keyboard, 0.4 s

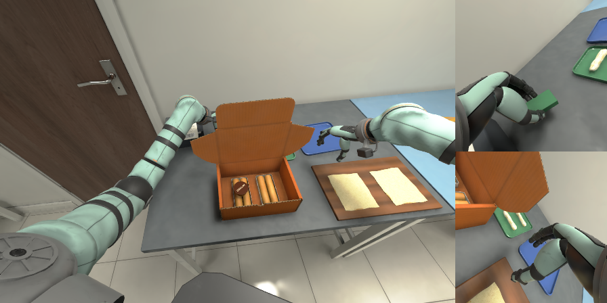R 297 444 378, -2 100 1, -45 -2 89, 62, tips 13 2 105, 17 76 105, 3 76 105. L -39 500 544, 32 94 -9, -30 1 -96, 26, tips 13 -19 104, 18 -57 106, 3 -58 105. Base. Head 20 42. Camera 1362, -3 76 65, 100 5 0

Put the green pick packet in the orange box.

L> a53 r46 s60 e13 x15 thumb 0 -2 -1 index 0 1 -1 middle 0 1 -1
